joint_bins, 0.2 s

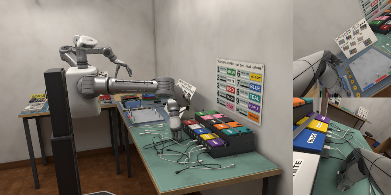R joints 81 41 -99 82 -98 93 -3, 591 -216 4, 17 2 -98, -43 -90 -10, 6, tips 17 34 122, 18 67 124, 7 47 80, -11 43 71. L joints 77 139 -73 129 -70 52 -170, 356 449 333, 0 0 -100, -100 0 0, 104, tips 9 10 133, 25 -112 135, 6 -113 135, -11 -113 131. Torso joints 713. Base. Camera 86 -1536 633, 22 95 -24, 97 -24 -5

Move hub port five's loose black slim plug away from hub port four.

128 130 128 131 127 127 129 17 128 128 128 128 128 128 128 128 128 128 128 128 128 128 128 128 128 128 128 255 128 128 128 128 128 128 128 128 128 128 128 128 128 128 128 128
